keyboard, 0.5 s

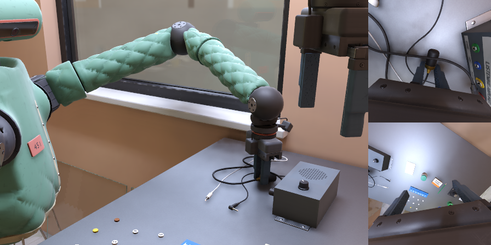R 175 122 434, 0 100 0, 9 0 -100, 110. L 209 444 904, 0 100 0, 32 0 -95, 24. Camera 1361, 0 30 95, 100 0 0

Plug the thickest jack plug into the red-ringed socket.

L> d2 s5 q15 x6
